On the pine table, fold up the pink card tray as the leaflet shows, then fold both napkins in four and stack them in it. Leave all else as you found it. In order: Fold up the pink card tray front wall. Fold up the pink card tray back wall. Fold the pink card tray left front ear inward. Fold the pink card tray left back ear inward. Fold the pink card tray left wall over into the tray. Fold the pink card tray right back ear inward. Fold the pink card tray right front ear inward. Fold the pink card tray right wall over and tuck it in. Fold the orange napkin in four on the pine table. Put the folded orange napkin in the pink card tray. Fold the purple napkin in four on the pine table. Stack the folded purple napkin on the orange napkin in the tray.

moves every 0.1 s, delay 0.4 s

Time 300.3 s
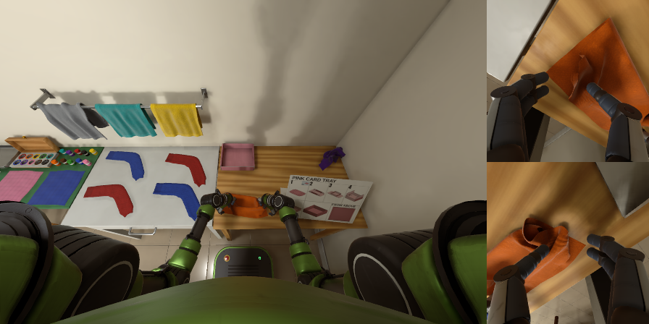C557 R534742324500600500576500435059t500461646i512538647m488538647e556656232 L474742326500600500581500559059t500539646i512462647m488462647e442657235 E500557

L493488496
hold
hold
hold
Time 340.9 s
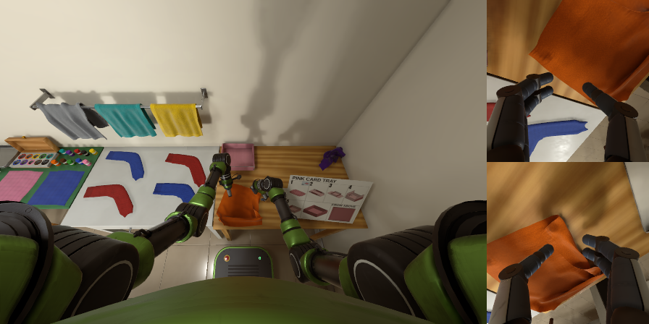C557 R524740343506600497583493444044t500469646i512530647m488530647e553657255 L477731347500600500534500406044t500531646i512470647m488470647e453649283 E500557

R500516499499488498500 L502500472500476500500
R500515499499490498500 L502500471500476500500
R500511499500493499500 L503499471500475500500
L504499471500476499500
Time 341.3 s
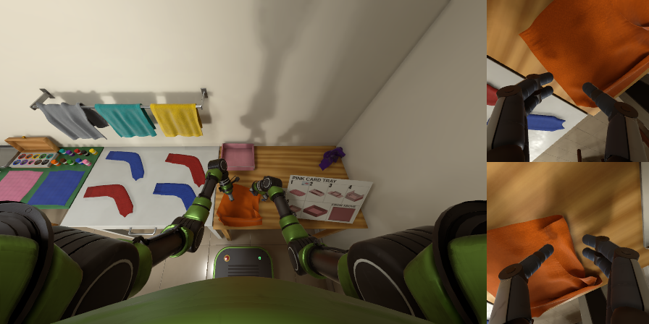C557 R524745344508600496591491459044t500469646i512530647m488530647e552656259 L477731339500600500557500418044t500531646i512470647m488470647e450654271 E500557

R504502498 L504499471500476499500
R508500496 L504500472500477499500
R511500495 L505500473500477500500
R513499495 L506500473500478500500
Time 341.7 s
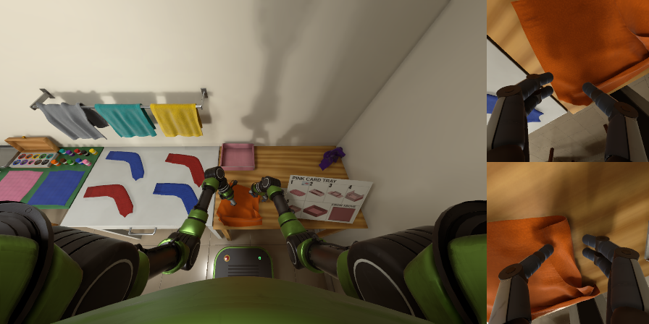C557 R524750343510599497594490467044t500469646i512530647m488530647e551656263 L478731330500600500577500436044t500531646i512470647m488470647e447656259 E500557

R513499495 L507502474500478500500
R513500494 L509503475500479500500
R513500494 L510504476500480500500
R512499495 L511505477500482500500
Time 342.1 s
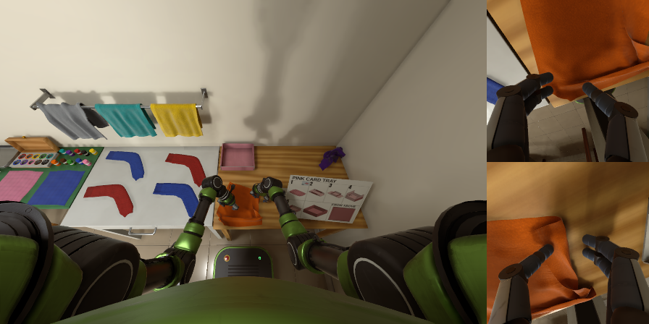C557 R527750343510599497594490467044t500469646i512530647m488530647e552656261 L479731322500600500591500458044t500531646i512470647m488470647e444657247 E500557

R509499496 L511506478500483500500
L511506480501484499500
L511505482501486499500
L509504484501488499500
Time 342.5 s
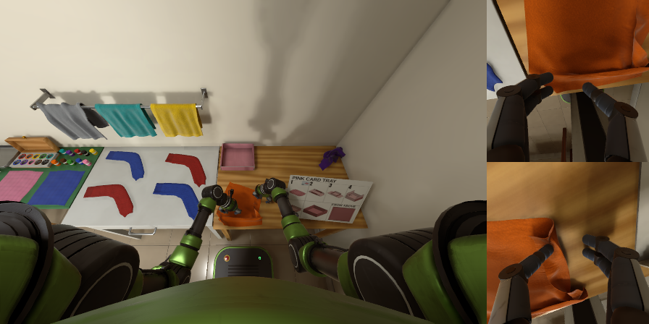C557 R531750341510599497594490467044t500469646i512530647m488530647e553656260 L482732315500600500597500477044t500531646i512470647m488470647e442657239 E500557

L506503488500492500500
hold
L502500497500498500500
hold
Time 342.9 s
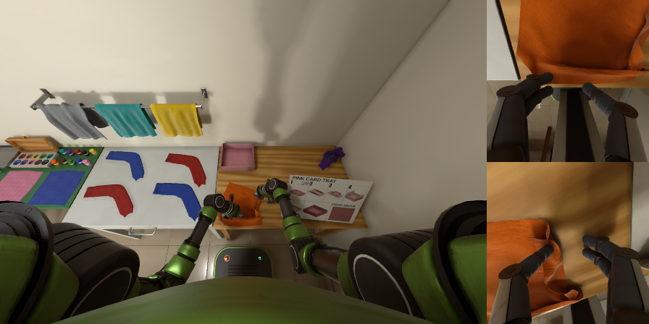C557 R532750341510599497594490467044t500469646i512530647m488530647e553656259 L486734309500600500600500495044t500531646i512470647m488470647e439656231 E500557

L500500499
hold
hold
R504499498499502497500
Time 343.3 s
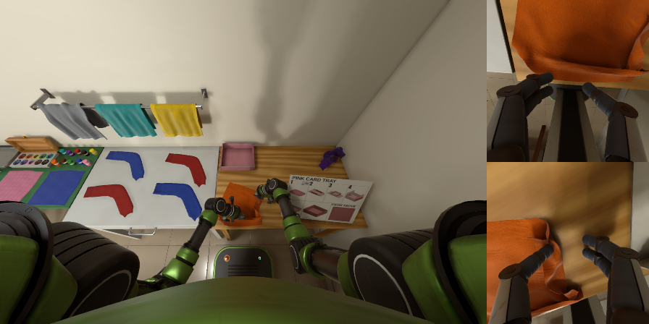C557 R532750341510599497594490467044t500469646i512530647m488530647e553656259 L486734307500600500600500499044t500531646i512470647m488470647e438656230 E500557

R507498496498504494500
R510497495497506492500
R511497494497506492500
R511497494496506492500
R511497494496506491500
R511497494496507491500
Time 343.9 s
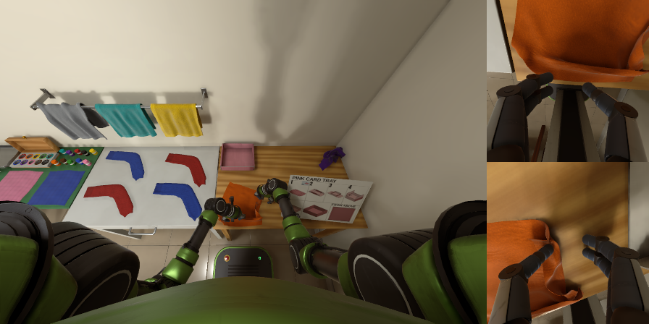C557 R534750340513599495593486465044t500469646i512530647m488530647e553656258 L486735307500600500600500499044t500531646i512470647m488470647e438656230 E500557

R511497494496507491500
R511497494496506491500
R510497495496506491500
R511497495496506492500
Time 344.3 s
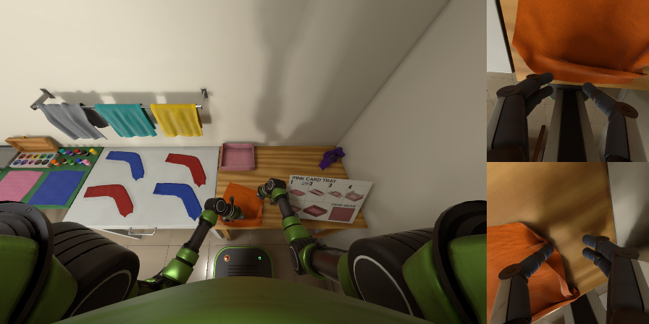C557 R538749339522597490588476460044t500469646i512530647m488530647e553656258 L486735307500600500600500499044t500531646i512470647m488470647e438656230 E500557

R510498495496506492500
R508498496
R504499497498503496500
hold
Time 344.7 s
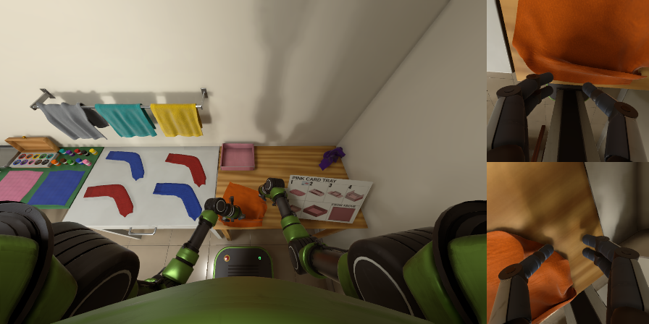C557 R541748337530594484583466455044t500469646i512530647m488530647e552656259 L486735307500600500600500499044t500531646i512470647m488470647e438656230 E500557

hold
R500499500500500500500
hold
R499495500500499501500
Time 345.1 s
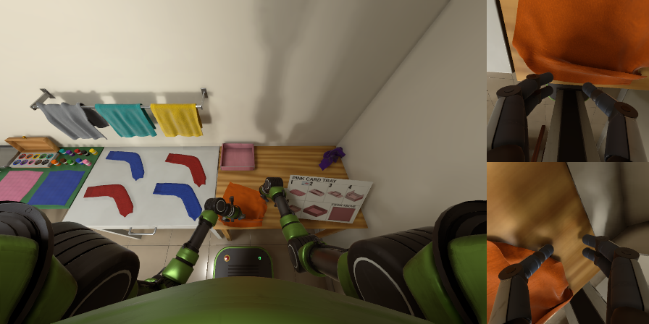C557 R544748336534592480578460453044t500469646i512530647m488530647e552656260 L486735307500600500600500499044t500531646i512470647m488470647e438656230 E500557

R498488499501498503500 L501501499
R496481500502497504500
R494477500503497506500 L502502498
R490477503504496507500 L502502498500501500500
R486479506504496507500 L502503497
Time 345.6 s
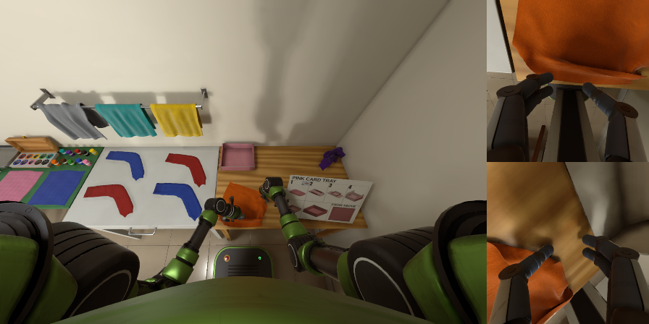C557 R543747336535591479578460453044t500469646i512530647m488530647e552656260 L486735307500600500600500499044t500531646i512470647m488470647e438656230 E500557

R480481512504495508500 L502504498
R474484517504495508500 L503504498500501500500
R469486521504494509500 L503504498
R464488524504494509500 L503504497
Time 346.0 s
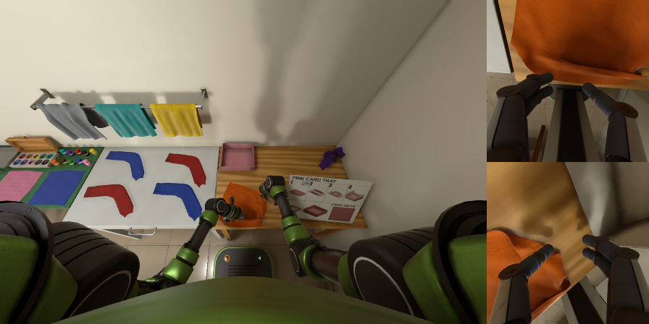C557 R541740337529594484582466454044t500469646i512530647m488530647e553657256 L487735307500600500600500499044t500531646i512470647m488470647e438656230 E500557

R462490524505494509500 L502504497500501500500
R463493523505495509500 L502504497
R464497521504495510500 L502503497
R467501519504496510500 L503503497500501500500
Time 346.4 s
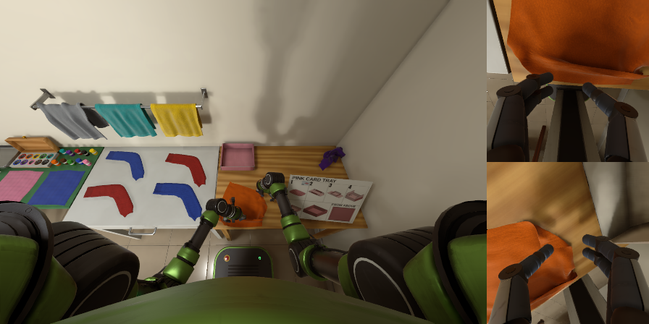C557 R533735342522597489587476458044t500469646i512530647m488530647e552656259 L488737307500600500600500498044t500531646i512470647m488470647e438656231 E500557

R469505517503496509500 L503503497
R471508515504497508500 L502503498
R474510512503497508500 L502503498
R477511510503497507500
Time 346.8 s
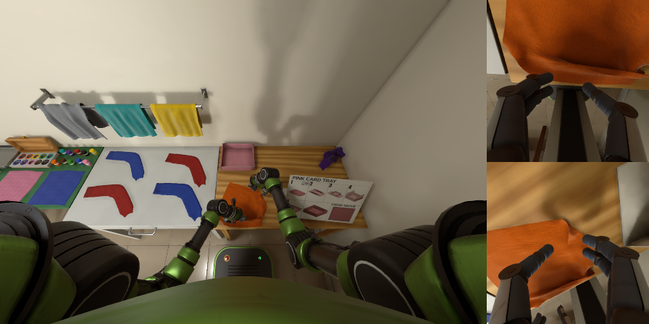C557 R521734350513599495592486463044t500469646i512530647m488530647e550655265 L489738306500600500600500497044t500531646i512470647m488470647e438656231 E500557

R483509507502498505500 L502502498
hold
L501500499500501500500
L500500499
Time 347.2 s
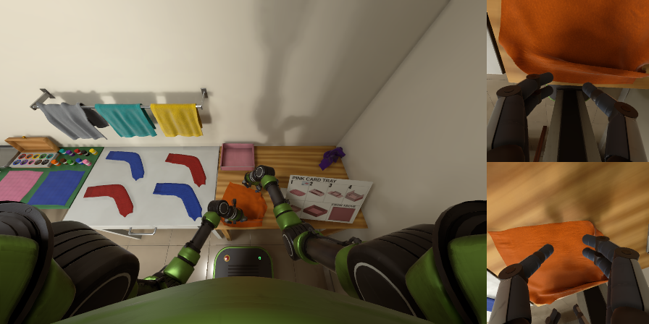C557 R512736355504600498594496466044t500469646i512530647m488530647e548654271 L489739305500600500600500497044t500531646i512470647m488470647e438656231 E500557

hold
hold
R499506500 L500505498500499500500
R499513501 L499511497
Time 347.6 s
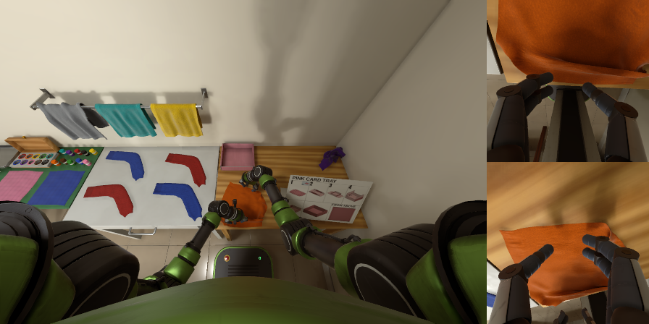C557 R508738356501600500594499467044t500469646i512530647m488530647e547653272 L490739305500600500600500496044t500531646i512470647m488470647e438656232 E500557

R499518502500501501500 L499516496501498500500
R499520502 L499518496501498500500
R499521502 L499518495500498500500
R499520501501501500500 L499518495500498500500
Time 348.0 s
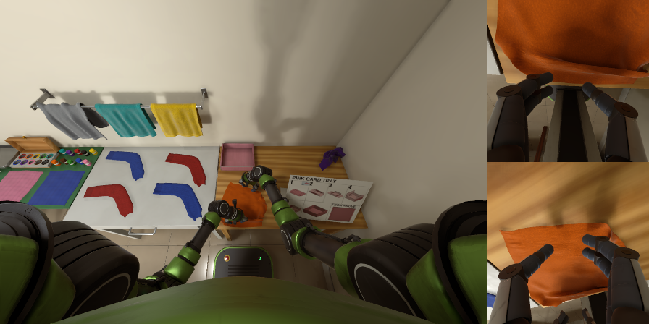C557 R508740357501600500594499467044t500469646i512530647m488530647e547653274 L489741305500600500600500496044t500531646i512470647m488470647e438656232 E500557

R499517501 L499515496
R500513499 L500513498
R500510500 L500510499
R500508499 L500509499
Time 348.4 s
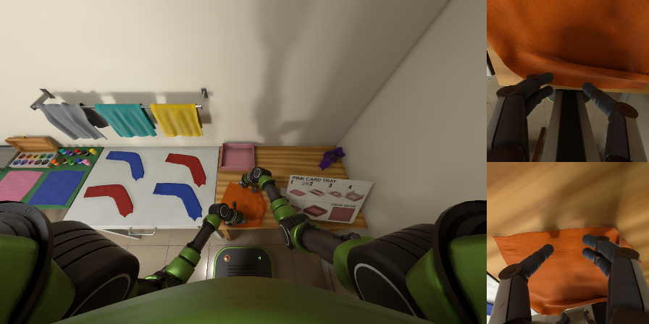C557 R507747358500600500594500466044t500469646i512530647m488530647e546651278 L489747304500600500600500498044t500531646i512470647m488470647e438656232 E500557

R500506499 L500506499
hold
hold
Rt500502500i500499500m500499500
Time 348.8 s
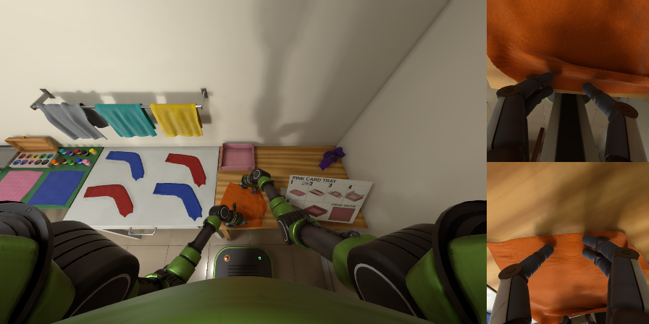C557 R507750358500600500594500466044t500469646i512530647m488530647e545650280 L489750303500600500600500499044t500531646i512470647m488470647e438656233 E500557

Ri500498500m500498500
Rt500504500i500495500m500496500
Rt500509498i500493499m500493499
Rt500516495i500488497m500487497
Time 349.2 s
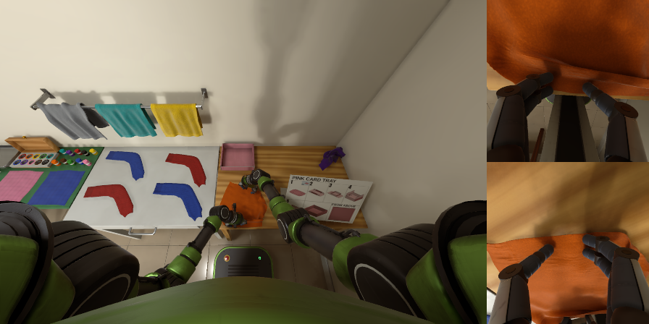C557 R507751358500600501594500466043t500470646i512530647m488530647e544650281 L489751304500600500600500499044t500531646i512470647m488470647e439656234 E500557

Rt500519494i500486496m500485496 Lm500499500
Rt500510497i500491498m500491498
Rt500489503i500507502m500507502
hold
Rt500489504i500507503m500507503
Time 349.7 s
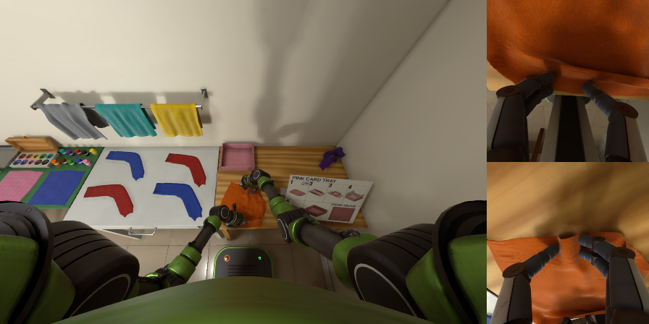C557 R507752358500600500594500466018t500484642i512519644m488519645e544650281 L489751304500600500600500499044t500531646i512470647m488470647e438656234 E500557

Ri500504502m500504502 Li500499500
Rt500499501 Li500499499
Rt500503500i500498500m500498500
Rt500510497i500492498m500492498
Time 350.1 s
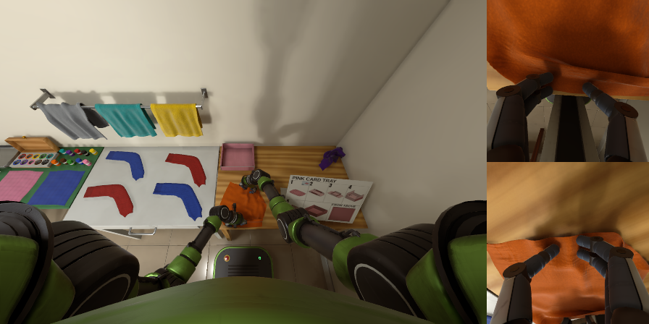C557 R507751358500600501594500466030t500476645i512523646m488523646e545650281 L489751303500600500600500499044t500531646i512470647m488470647e439656234 E500557

Rt500516494i500487496m500487496
Rt500513496i500490497m500489497 Li500501501
Rt500505499i500495499m500495499
Rt500498502i500500501m500500501
Rt500496502
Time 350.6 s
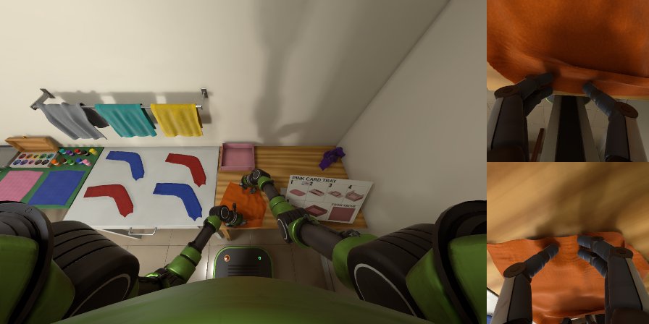C557 R507751358500600500594500466021t500481644i512519646m488519646e544650281 L489751304500600500600500499045t500531646i512469646m488470646e439656234 E500557

Rt500494503i500504502m500504502
Rt500494503i500504502m500505502 Lt500501499
Ri500504502m500504502
Rt500500501i500501501m500501501
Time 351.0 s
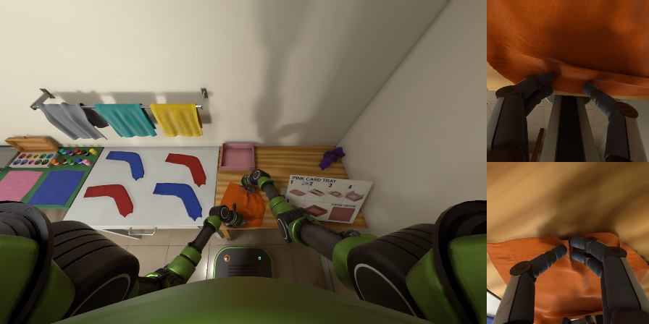C557 R507752358500600500594500466006t500489642i512512644m488512644e544650281 L489751303500600500600500499045t500531646i512470647m488470646e438656234 E500557

Rt500508497i500495498m500494498 Lt500500501
Rt500515493i500489496m500488496
Rt500514494i500489496
Rt500507497i500494498m500494498
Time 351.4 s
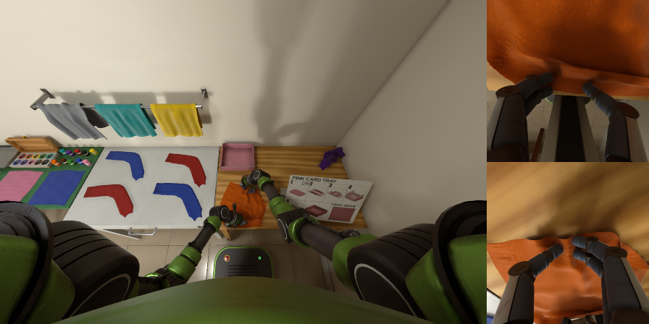C557 R507751358500600501594500466015t500484645i512515646m488515646e545650281 L489751303500600500600500499045t500532645i512470647m488470646e438656234 E500557

Rt500504499i500496499m500495499
Rt500508497i500493498m500492497
Rt500509496i500492498m500491497
Rt500510495i500491497m500490496
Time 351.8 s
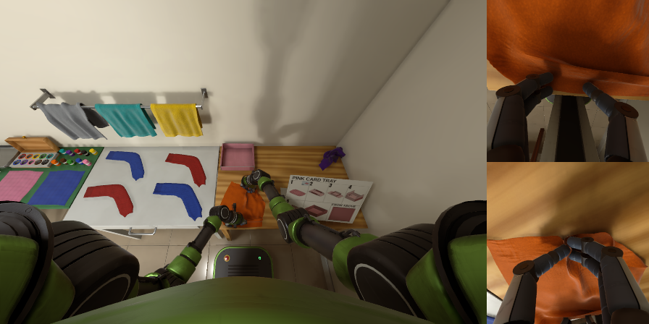C557 R507752358500600500594500466000t500495641i512507643m488507644e545650281 L489751303500600500600500499045t500532646i512470647m488470647e438656234 E500557

Rt500511495 Lt500499500
Ri500491497m500490496
Ri500491496
Rt500512494i500490496m500489495 Li500500499
Lt500500499
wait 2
Li500500501m500500501
R501498500 Lt500500501
R501495502
R502494505
R502495508
R503497509
R504498510
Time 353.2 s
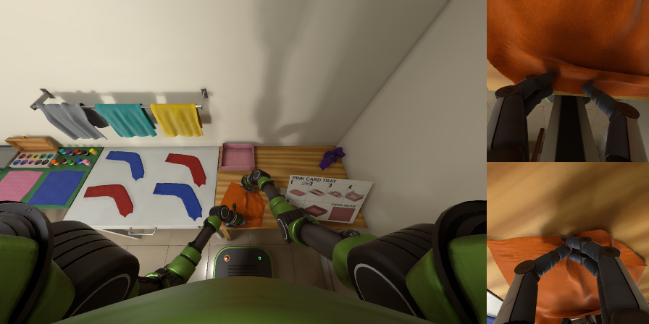C557 R507751358500600500594500466000t500495641i512506644m488507644e545650281 L489751303500600500600500499045t500531645i512470647m488470647e439656234 E500557

R504498510
R504498511
R503498509
R502499505
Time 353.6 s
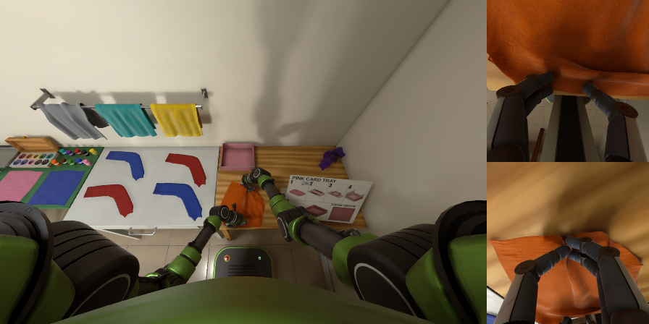C557 R508750361500600500594500466000t500495641i512506644m488507644e544649284 L489751303500600500600500499044t500531646i512470647m488470647e438656234 E500557

hold
Lt500500499
Lm500499500
hold
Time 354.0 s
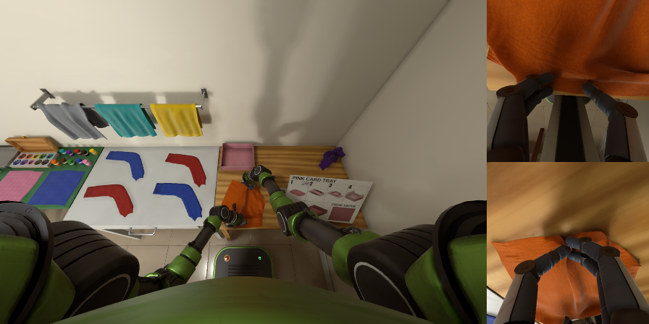C557 R509750364500600500594500466000t500495641i512506644m488507644e544647287 L489751303500600500600500499044t500531646i512470647m488470647e438656234 E500557

hold
Lt500500501
Lt500499501i500502500m500502500
Lt500498500i500503499m500503499
Lt500492498i500508498m500507498
Lt500486496i500511497m500511497
Lt500490498i500508499m500508499
Lt500496499i500504500
Lt500500501
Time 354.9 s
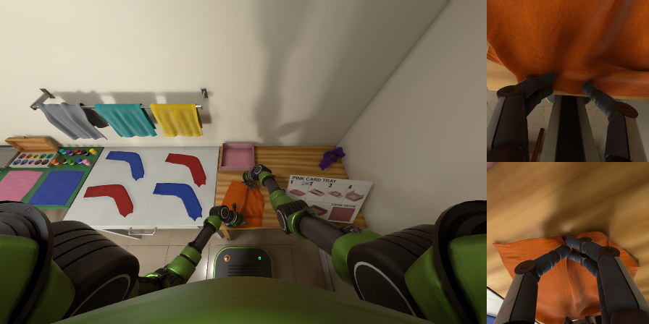C557 R509750364500600500594500466000t500495641i512506644m488507644e544647287 L489751303500600500600500499042t500530645i512472646m488471646e438656234 E500557

Lt500503501i500498501m500499501
Lt500504502i500497501m500497501
Lt500504502i500496502m500497502
Lt500501501i500499501m500499501
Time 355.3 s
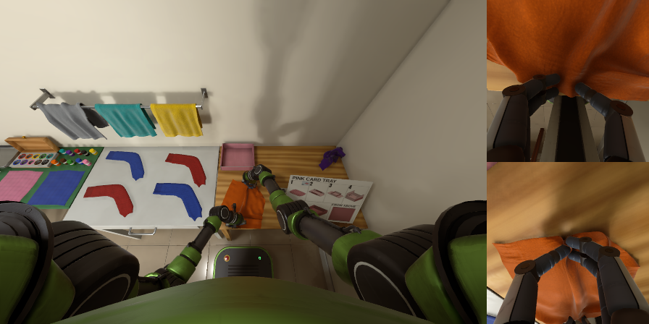C557 R509750364500600500594500466000t500495641i512506644m488507644e544647287 L489752303500600500600500499023t500520643i512480645m488480645e438656234 E500557

Lt500494498i500505499m500504499
Lt500499500i500501500m500501500
Lt500494499i500505499m500505499
Lt500489496i500509497m500509497
Lt500481492i500515495m500515495
